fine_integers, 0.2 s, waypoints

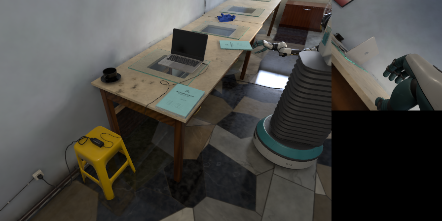R 462 -277 848, 84 8 -54, 50 30 81, 45, tips 15 17 124, 21 77 125, 4 77 125, -12 77 122, -28 80 109. Base. Camera 674 1554 1579, 25 -72 -65, -95 -31 -2
46165,-27746,84811,12985,18505,7992,4507,1475,1674,12417,2107,7677,12517,417,7685,12502,-1236,7730,12162,-2762,7968,10946,0,0,0

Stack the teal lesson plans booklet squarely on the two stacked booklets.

47189,-28201,84809,13252,16892,9378,4511,1457,1668,12414,2101,7637,12536,416,7689,12548,-1239,7713,12159,-2756,7953,10947,3,-24,0
